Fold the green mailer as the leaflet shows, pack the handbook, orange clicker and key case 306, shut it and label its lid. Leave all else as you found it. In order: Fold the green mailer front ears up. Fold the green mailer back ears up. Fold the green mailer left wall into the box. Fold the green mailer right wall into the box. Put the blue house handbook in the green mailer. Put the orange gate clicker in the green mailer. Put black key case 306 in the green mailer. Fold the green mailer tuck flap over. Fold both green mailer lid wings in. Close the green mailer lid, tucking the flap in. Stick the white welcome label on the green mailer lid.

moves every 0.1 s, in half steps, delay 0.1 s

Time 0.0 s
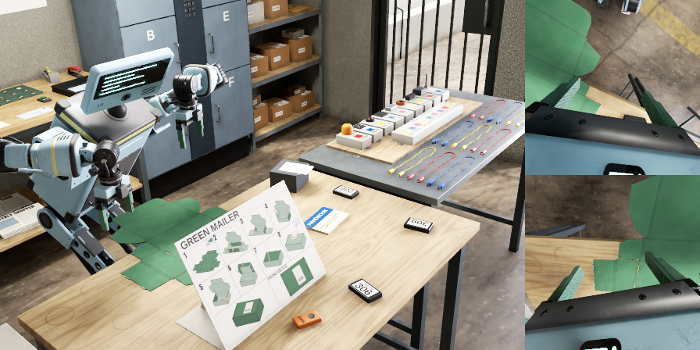C526 R378720637501600500543500590110e301663636 L425703743500600500544499590110e443664816

hold
R500496500 L500496500e505508497
R500484500e499482504 L500484500e511514491
R500470500e498464506 L499470502e510512486
R500458500e498454508 L498458501e509502484
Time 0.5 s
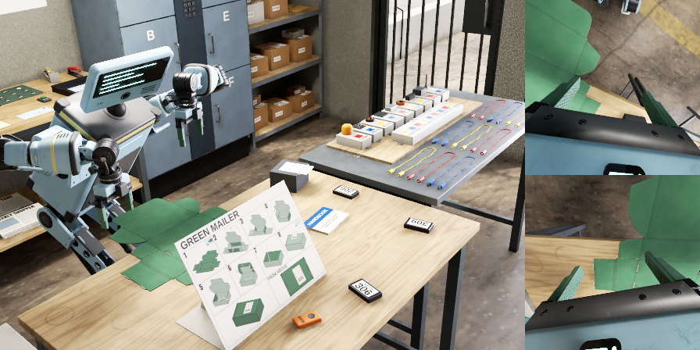C526 R378717637501600500543500590110e301661637 L425700743500600500544500590110e444665815

R500448500e497450510 L498450499e505492483
R500450500e498452508 L500452500e500486485
R500458500500500500500e496456505 L502458501501500498500e499482489
R500460500e496456505 L500460500e498478493
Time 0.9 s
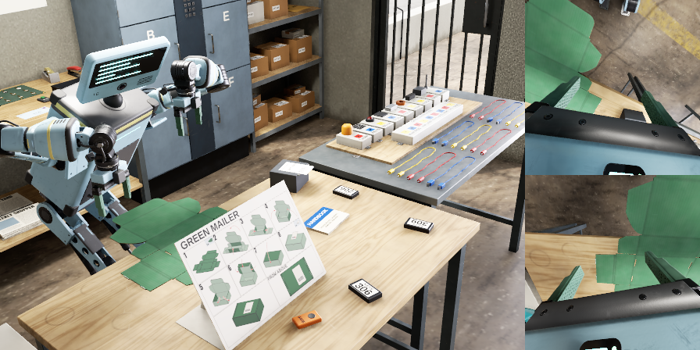C526 R378707637501600500543500590110e300651639 L425690743500600500544500590110e445664811

R500460500e498456506 L500460500e498476493
R500460500e498458506 L500460500e497476495
R500464500e497460503 L500464500e497476495
R500462500499500498500e497458503 L500464500e497476495
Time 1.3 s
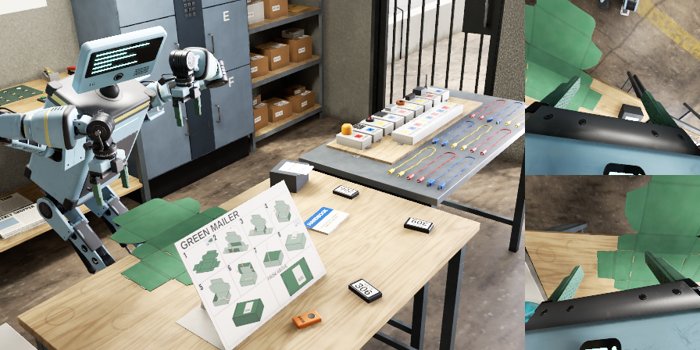C526 R378698637501600500543500590110e300641640 L425681743501600500544499590110e444658810

R500458500e498454506 L500460500e497472495
R500460500500500500500e503454505 L500460500e495472496
R500464500e505456504 L500464500e496470499
R500474500e503456503 L501472498e495470503
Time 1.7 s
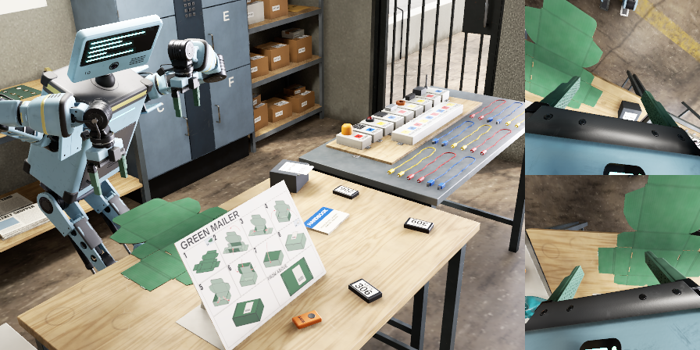C526 R378689637502600499543500590110e300632641 L425672743501600500544499590110e443653809

R500488500501500502500e506470502 L501486498499500502500e497480503
L502500499
R501502498
hold
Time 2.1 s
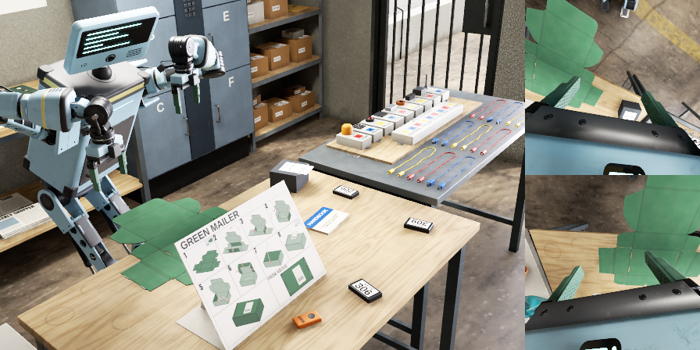C526 R378687637500600500543500590110e301625641 L425670743500600500544500590110e443649809

hold
R499498502
hold
R502500501
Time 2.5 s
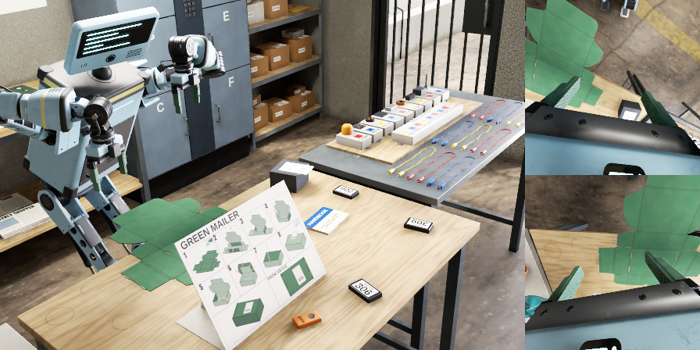C526 R378687637501600500543500590110e301626641 L425670743500600500544500590110e443649809

R502502499499500498500
R505506497497502495500
R507510498497502495500
R509512498497502495500e500496500
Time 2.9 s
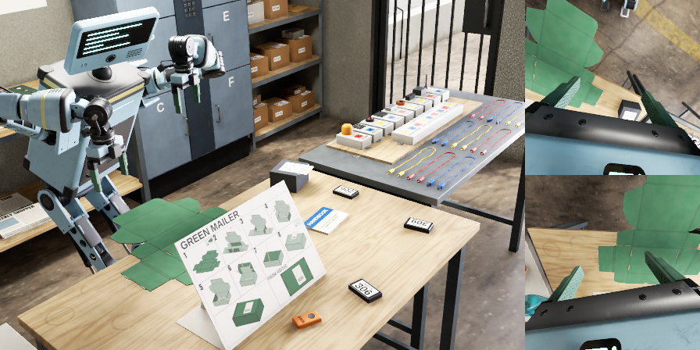C526 R379688637503600499544500590110e301626641 L425670743500600500544500590110e443649809

R511514499496502493500e499494502
R513516498495502490500e498498501
R513520498495502490500e498502501
R516518496495502488500e496500501
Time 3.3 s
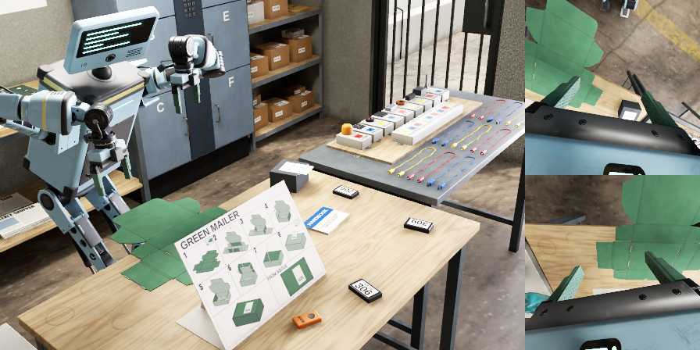C526 R381691636508600495545500589110e301625641 L425670743500600500544500590110e443648809

R518520495494502486500e494500500
R519520493492502483500e492500500
R519520491493502481500e490502499
R520516487492502479500e485502500
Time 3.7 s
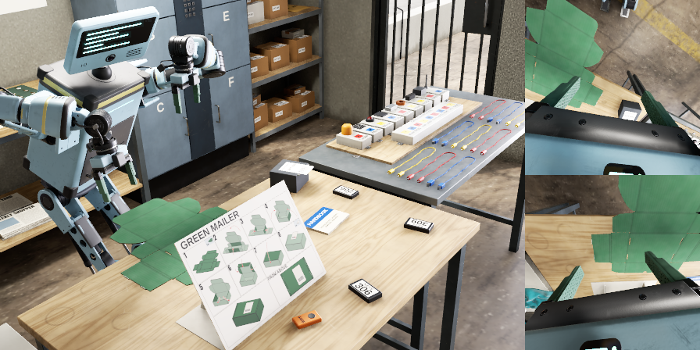C526 R385696635519598490546499589110e300626641 L425670743500600500544500590110e443648809

R522514481489500474500e481504501
R522506473487498471500e477506502
R522498467486498469500e471510500
R521492464482496468500e469512499
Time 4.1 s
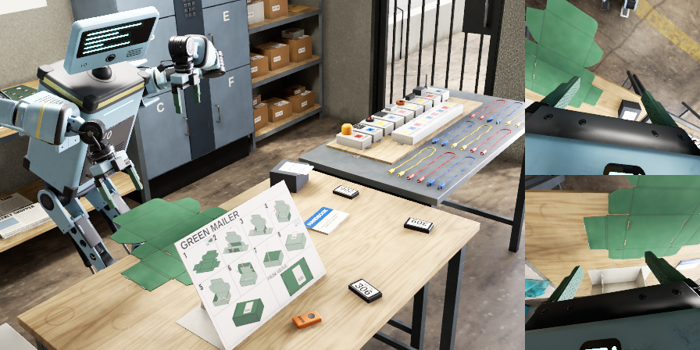C526 R390698630538591483546498589110e296626641 L425670743500600500544500590110e443648809

R520486466482492468500e467514499
R521482471483490466500e465516500
R519478478483488466500e465520500
R516476488485484466500e465522500
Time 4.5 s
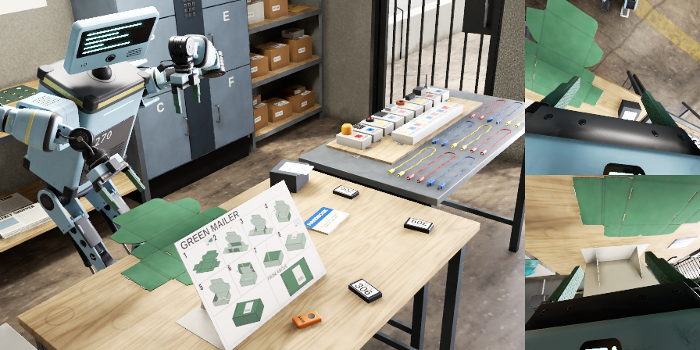C526 R395695624561575475540498592110e289629641 L425670743500600500544500590110e443648809

R516474496485482466500e465524498
R515476504484478468500e468528497
R512476510485476471500e468532497
R509478513483476472500e468534497
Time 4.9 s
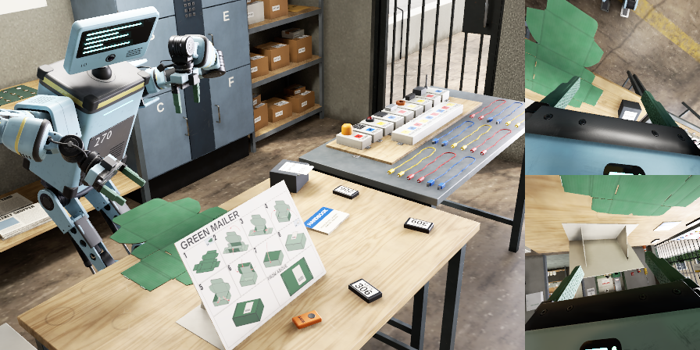C526 R398689624581555479525501597110e281635641 L425670743500600500544500590110e443648809

R508480517482474474500e472538496
R505484518482474476500e474544495
R505488520479474477500e477546493
R505492524477472479500
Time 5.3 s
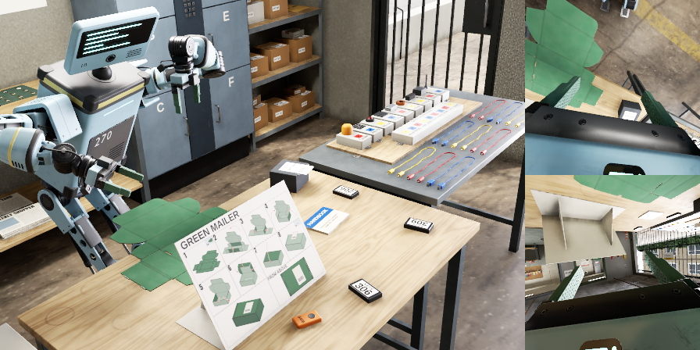C526 R400685627593536489507511599110e275643640 L425670743500600500544500590110e443649809

R506498529476472483500
R507504535477470485500
R508508544477468487500e496548491
R508516552474468488500e501552490
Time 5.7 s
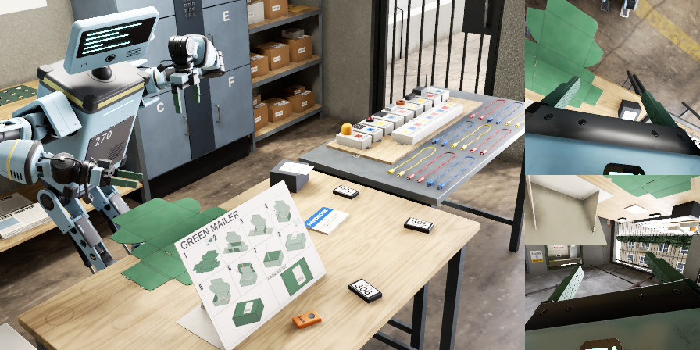C526 R401685635597523506488529595110e273653638 L425670743500600500544500590110e443648809

R510522565470462487500e508556488
R509528569471462492500e514550487
R506532566471462494500e518542487
R505538568470462496500e524536488
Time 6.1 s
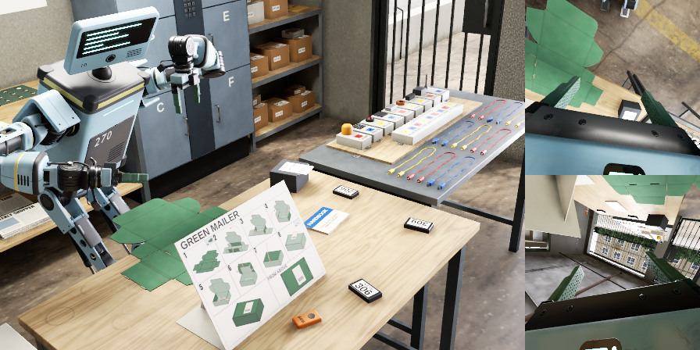C526 R403690648594519527467549581110e274664636 L425670743500600500544500590110e443648809

R505544570469462499500
R503548568466462501500
R501550563464462502500e532530489
R498554558463462504500e537522488
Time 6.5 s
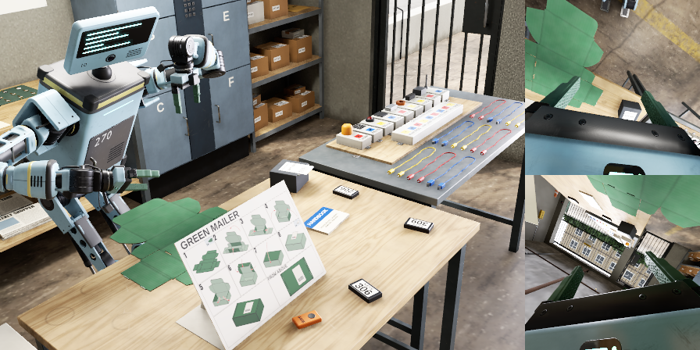C526 R404699663584527547448567553110e280672633 L425670743500600500544500590110e443648809

R498556549463464504500e539516488
R498560543461464505500e539514488
R496558534459466505500e540510491
R497556526457470506500e542502491
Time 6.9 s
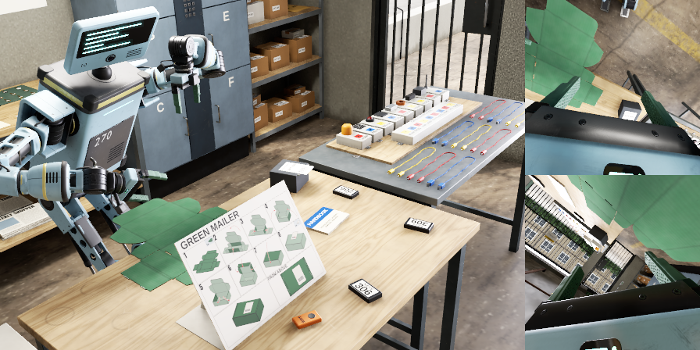C526 R403712674568545558436575516110e289676631 L425670743500600500544500590110e443648809

R497556516457472506500e544496492
R498552506457474506500e541496493
R500548494455476506500e539494495
R502544486455478506500e541490495
